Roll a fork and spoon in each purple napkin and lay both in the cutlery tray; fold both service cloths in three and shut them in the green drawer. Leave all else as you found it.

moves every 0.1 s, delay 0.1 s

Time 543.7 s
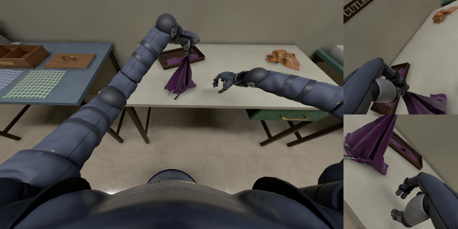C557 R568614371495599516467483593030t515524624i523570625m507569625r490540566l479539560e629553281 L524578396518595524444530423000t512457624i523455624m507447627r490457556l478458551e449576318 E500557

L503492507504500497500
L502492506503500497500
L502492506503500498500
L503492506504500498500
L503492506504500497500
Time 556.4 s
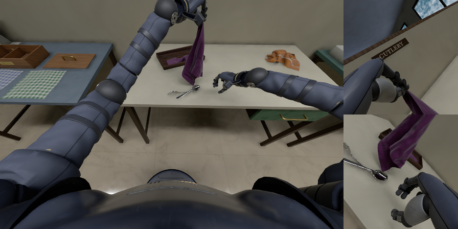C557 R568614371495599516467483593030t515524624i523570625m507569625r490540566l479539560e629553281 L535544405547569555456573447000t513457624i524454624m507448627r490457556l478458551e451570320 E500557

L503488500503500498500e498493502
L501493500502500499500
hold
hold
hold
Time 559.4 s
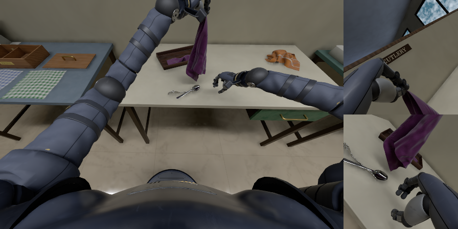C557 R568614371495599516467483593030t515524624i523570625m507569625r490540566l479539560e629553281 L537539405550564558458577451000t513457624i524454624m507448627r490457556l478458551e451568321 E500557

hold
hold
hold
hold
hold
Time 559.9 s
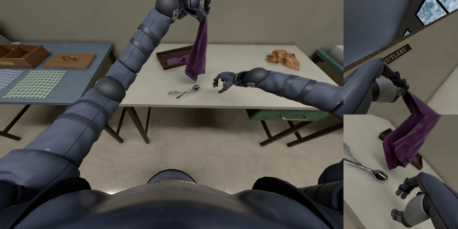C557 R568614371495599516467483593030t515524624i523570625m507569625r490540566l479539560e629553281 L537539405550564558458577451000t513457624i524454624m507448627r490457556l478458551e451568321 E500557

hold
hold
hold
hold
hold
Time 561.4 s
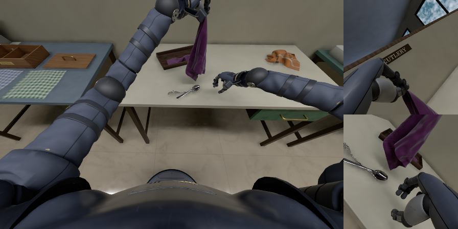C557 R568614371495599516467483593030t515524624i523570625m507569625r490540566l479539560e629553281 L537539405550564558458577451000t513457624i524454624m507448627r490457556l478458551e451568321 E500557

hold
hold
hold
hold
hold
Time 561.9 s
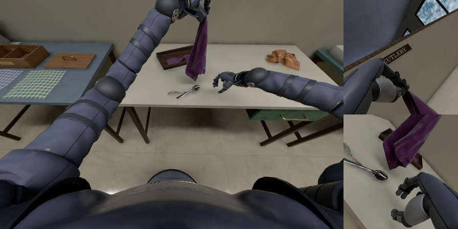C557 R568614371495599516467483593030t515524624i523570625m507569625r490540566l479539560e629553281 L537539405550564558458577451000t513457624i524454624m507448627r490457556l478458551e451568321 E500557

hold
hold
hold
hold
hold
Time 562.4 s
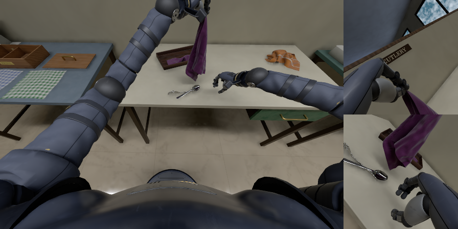C557 R568614371495599516467483593030t515524624i523570625m507569625r490540566l479539560e629553281 L537539405550564558458577451000t513457624i524454624m507448627r490457556l478458551e451568321 E500557

hold
hold
hold
hold
hold
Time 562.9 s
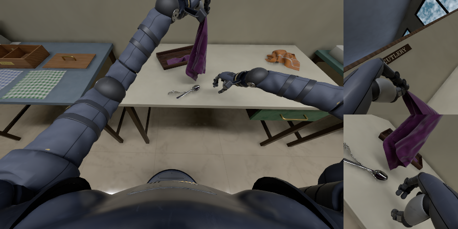C557 R568614371495599516467483593030t515524624i523570625m507569625r490540566l479539560e629553281 L537539405550564558458577451000t513457624i524454624m507448627r490457556l478458551e451568321 E500557

hold
hold
hold
hold
hold
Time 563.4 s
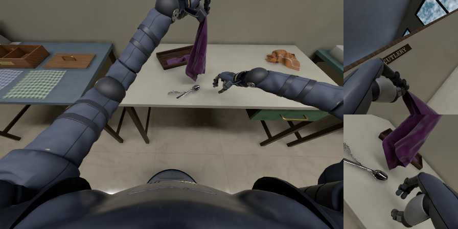C557 R568614371495599516467483593030t515524624i523570625m507569625r490540566l479539560e629553281 L537539405550564558458577451000t513457624i524454624m507448627r490457556l478458551e451568321 E500557

hold
hold
hold
hold
hold
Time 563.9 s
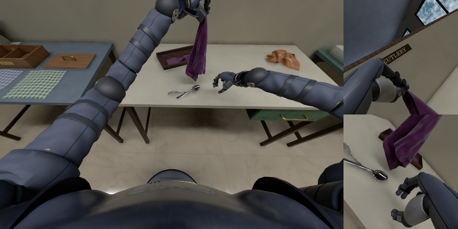C557 R568614371495599516467483593030t515524624i523570625m507569625r490540566l479539560e629553281 L537539405550564558458577451000t513457624i524454624m507448627r490457556l478458551e451568321 E500557

hold
hold
hold
hold
hold
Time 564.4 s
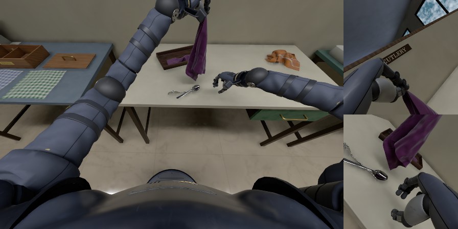C557 R568614371495599516467483593030t515524624i523570625m507569625r490540566l479539560e629553281 L537539405550564558458577451000t513457624i524454624m507448627r490457556l478458551e451568321 E500557

hold
hold
hold
hold
hold
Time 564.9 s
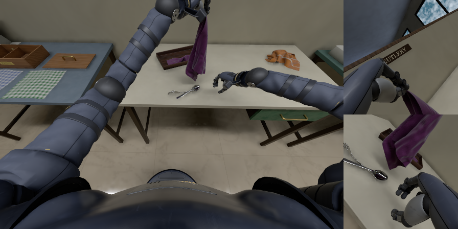C557 R568614371495599516467483593030t515524624i523570625m507569625r490540566l479539560e629553281 L537539405550564558458577451000t513457624i524454624m507448627r490457556l478458551e451568321 E500557

hold
hold
hold
hold
hold
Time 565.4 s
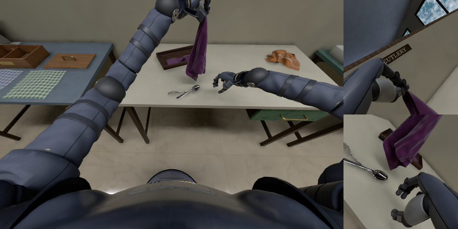C557 R568614371495599516467483593030t515524624i523570625m507569625r490540566l479539560e629553281 L537539405550564558458577451000t513457624i524454624m507448627r490457556l478458551e451568321 E500557

hold
hold
hold
hold
hold
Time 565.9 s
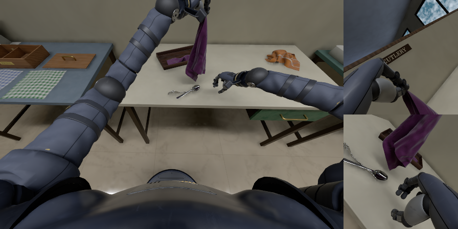C557 R568614371495599516467483593030t515524624i523570625m507569625r490540566l479539560e629553281 L537539405550564558458577451000t513457624i524454624m507448627r490457556l478458551e451568321 E500557

hold
hold
hold
hold
hold
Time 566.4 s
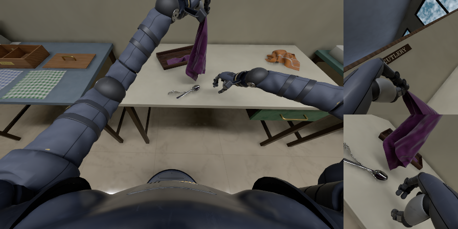C557 R568614371495599516467483593030t515524624i523570625m507569625r490540566l479539560e629553281 L537539405550564558458577451000t513457624i524454624m507448627r490457556l478458551e451568321 E500557

hold
hold
hold
hold
hold
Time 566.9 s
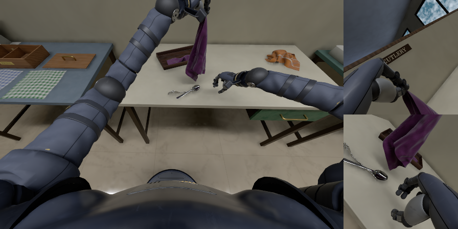C557 R568614371495599516467483593030t515524624i523570625m507569625r490540566l479539560e629553281 L537539405550564558458577451000t513457624i524454624m507448627r490457556l478458551e451568321 E500557

hold
hold
hold
hold
hold
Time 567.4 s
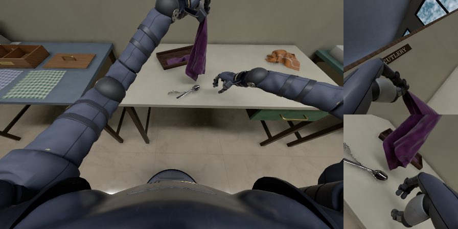C557 R568614371495599516467483593030t515524624i523570625m507569625r490540566l479539560e629553281 L537539405550564558458577451000t513457624i524454624m507448627r490457556l478458551e451568321 E500557

hold
hold
hold
hold
hold
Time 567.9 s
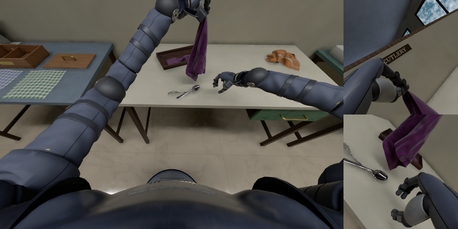C557 R568614371495599516467483593030t515524624i523570625m507569625r490540566l479539560e629553281 L537539405550564558458577451000t513457624i524454624m507448627r490457556l478458551e451568321 E500557

hold
hold
hold
hold
hold
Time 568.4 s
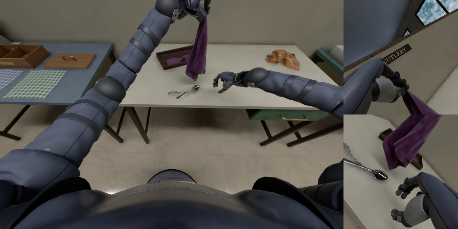C557 R568614371495599516467483593030t515524624i523570625m507569625r490540566l479539560e629553281 L537539405550564558458577451000t513457624i524454624m507448627r490457556l478458551e451568321 E500557

hold
hold
hold
hold
hold
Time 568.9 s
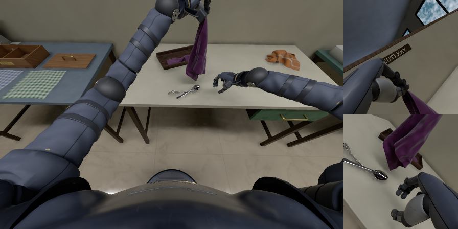C557 R568614371495599516467483593030t515524624i523570625m507569625r490540566l479539560e629553281 L537539405550564558458577451000t513457624i524454624m507448627r490457556l478458551e451568321 E500557

hold
hold
hold
hold
hold
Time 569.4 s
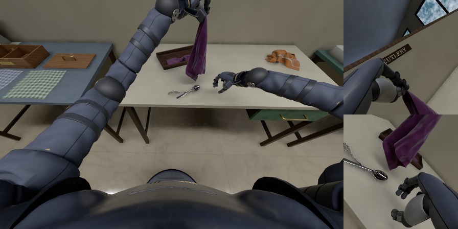C557 R568614371495599516467483593030t515524624i523570625m507569625r490540566l479539560e629553281 L537539405550564558458577451000t513457624i524454624m507448627r490457556l478458551e451568321 E500557

hold
hold
hold
hold
hold
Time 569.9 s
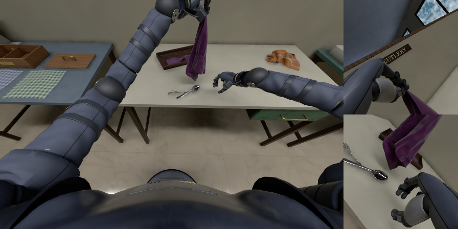C557 R568614371495599516467483593030t515524624i523570625m507569625r490540566l479539560e629553281 L537539405550564558458577451000t513457624i524454624m507448627r490457556l478458551e451568321 E500557

hold
hold
hold
hold
R494497501502505506500t500495500i500505500m500505500 L496500501499496500500i495512494
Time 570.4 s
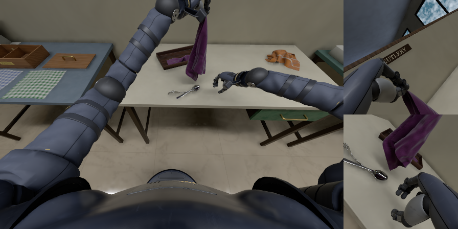C557 R568614371495599516467483593030t515524624i523570625m507569625r490540566l479539560e629553281 L537539405550564558458577451000t513457624i524454624m507448627r490457556l478458551e451568321 E500557

R488496502504510512500 L491500502498491500500e499501500
R487495502504511513500 L490499502498489500500e497498501
R487495502504511513500 L490498502498489500500e499497501
R486496502504512513500 L490499502498490501500e503500500
R486497502504512514500 L490500503498490501500e502499500
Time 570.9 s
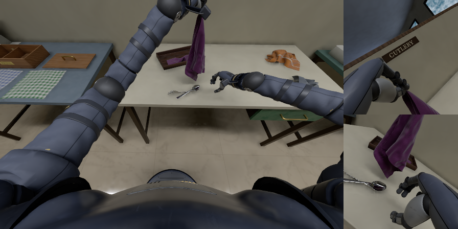C557 R562612373479595524486473595039t515520624i523574625m507574625r490540566l479539560e629557280 L532539407541566563466575443000t513457624i524454624m507448627r490457556l478458551e450567321 E500557

R486496502504511514500 L490500503498489500500e497493502
R486496502504511513500 L491499502498489500500
R486496501504512513500 L490499502498490501500
R486497501504512514500 L490500502498490501500e502493502
R485497502504511514500 L491500503498490501500e499488503
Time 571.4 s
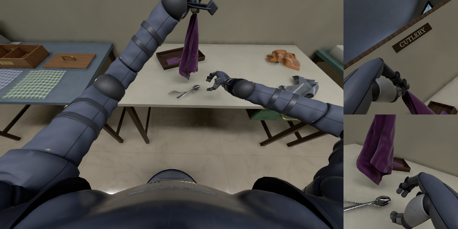C557 R554609374463585537516466593040t515520624i523574625m507574625r490540566l479539560e627566280 L526539408527569567477572435000t514457624i525454624m507448627r490457556l478458551e451566321 E500557

R486496502504511513500 L490499503498489501500e501489502
R485496502504511513500 L490499503497489500500e502488502
R485497502504511514500 L491500503497490500500e500487502
R485497502504512514500 L490500503498490501500e502488502
R485497502504512513500 L490499503498489501500e502487501
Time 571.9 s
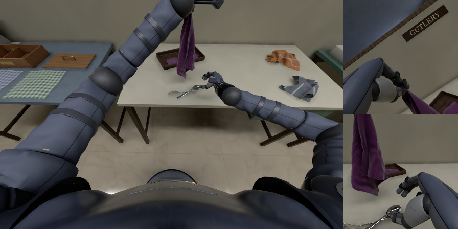C557 R545607376452570553544467584040t515520624i523575625m507574625r490540566l479539560e622577282 L521539410513573568491569428000t514456624i525454624m507448627r490457556l478458551e451559322 E500557

R485497501504511513500 L491500503498490500500e502484502
R486496501504511513500 L491500503498490500500e501484501
R485496502504512513500 L490499503498489501500e503481501
R484497502504512513500 L490499503497489501500e504482500
R484498501504511513500 L491500503497490500500e505482500
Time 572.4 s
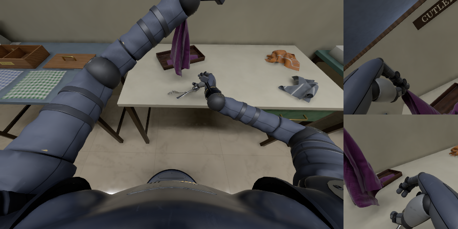C557 R537605378450552569569476569040t515520624i523575625m507574625r490540566l479539560e611590285 L515539412499575566505566425000t514456624i525453624m507448626r490457556l478458551e452551323 E500557

R485497502504511513500 L491500503498490500500e504482499
R484496502504511513500 L490498503498490501500e507482499
R484497501504511513500 L490499503497489501500e509482497
R484497502504511514500 L490499503498489501500e510482497
R485497502504511513500e467519502 L492500502498490500500e510486497
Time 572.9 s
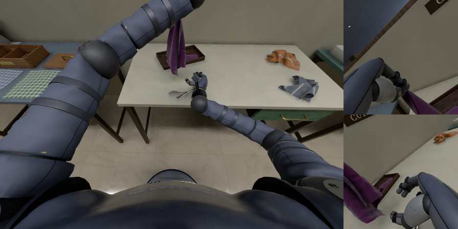C557 R528602379455534583586491550040t515520624i523575625m507574625r490540566l479539560e597601289 L509539414486578561519563424000t514456624i525453624m507448626r490457556l478458551e455541323 E500557

R491498501502507507500e477513500 L495500502499494500500e507492498
hold
R500500500500500500500
hold
hold
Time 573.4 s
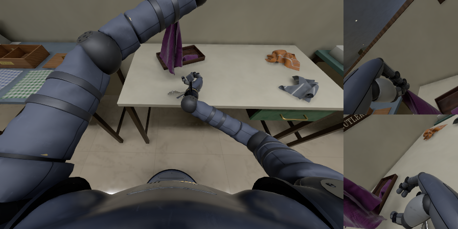C557 R524601380461526588591500541040t515520624i523575625m507574625r490540566l479539560e587606289 L506539414480579558526562426000t514456624i525453625m507448626r490457556l478458551e458537322 E500557

hold
hold
hold
hold
hold
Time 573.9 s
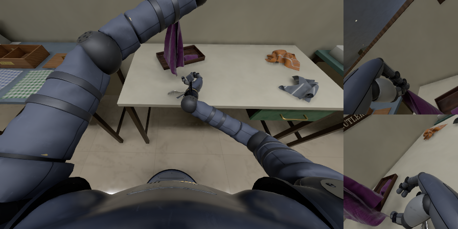C557 R524601380460526588591500541040t515520624i523575625m507574625r490540566l479539560e587606289 L506539414480579558526562426000t514456624i525453625m507448626r490457556l478458551e458537322 E500557

hold
hold
hold
hold
hold
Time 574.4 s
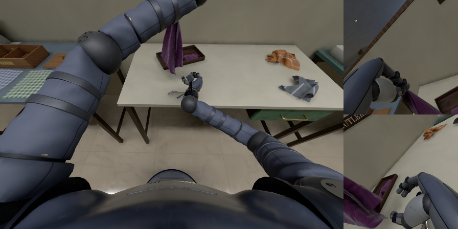C557 R524601380460526588591500541040t515520624i523575625m507574625r490540566l479539560e587606289 L506539414480579558526562426000t514456624i525453625m507448626r490457556l478458551e458537322 E500557

hold
hold
hold
hold
hold
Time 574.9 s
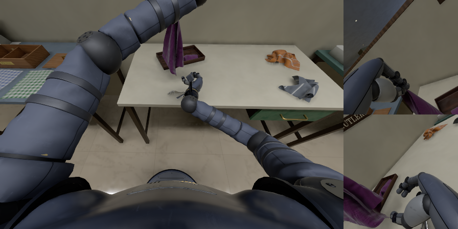C557 R524601380460526588591500541040t515520624i523575625m507574625r490540566l479539560e587606289 L506539414480579558526562426000t514456624i525453625m507448626r490457556l478458551e458537322 E500557

hold
hold
hold
hold
hold
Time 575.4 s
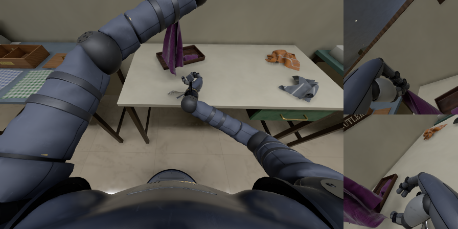C557 R524601380460526588591500541040t515520624i523575625m507574625r490540566l479539560e587606289 L506539414480579558526562426000t514456624i525453625m507448626r490457556l478458551e458537322 E500557

hold
hold
R488496510501504500500t500505500i500497500m500496500
R477493520502507501500t500506500i500490500m500490500
R473493523503508501500t500506500m500495500 L498500500
